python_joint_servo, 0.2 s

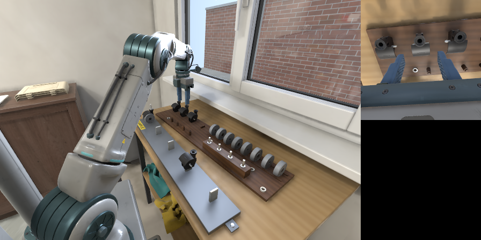R joints -38 42 14 60 -9 79 42, 508 443 102, 0 -1 -100, 14 -99 1, 56. Torso joints 286. Camera 161 -264 407, 37 80 -47, 90 -43 -3
arm.servo_j([-0.660, 0.733, 0.237, 1.044, -0.165, 1.385, 0.729])
arm.gripper.move(0.056)
torso.move(0.286)

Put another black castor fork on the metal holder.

arm.servo_j([-0.658, 0.741, 0.234, 1.106, -0.167, 1.314, 0.734])
